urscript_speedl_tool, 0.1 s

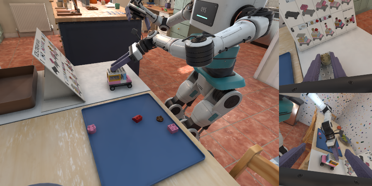R 10 200 1039, 16 31 -94, -87 -40 -29, 128. L -119 373 772, -80 60 -6, -8 0 100, 30. Camera 1233, 3 57 82, 100 -5 0

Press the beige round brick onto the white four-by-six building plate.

speedl(in_tool([0.000, 0.000, 0.000, 0.00, 0.00, 0.00]), a=5) # right
rq_move(0) # right
speedl(in_tool([0.034, 0.007, -0.021, 0.01, 0.06, 0.01]), a=5) # left
rq_move(214) # left
